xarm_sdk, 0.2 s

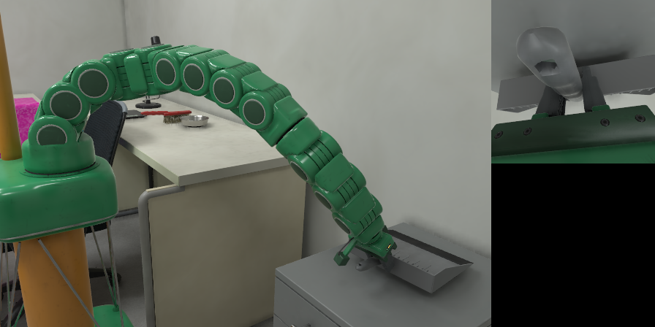R 685 -534 657, 60 4 -80, -8 100 0, 26. Camera -97 -1087 1188, 53 80 -30, 84 -55 1
arm.set_servo_cartesian([685.2, -534.4, 656.8, -179.8, 36.9, -175.5])
arm.set_gripper_position(237)

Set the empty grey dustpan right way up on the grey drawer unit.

arm.set_servo_cartesian([685.1, -534.4, 649.3, -179.8, 37.3, -175.5])
arm.set_gripper_position(0)
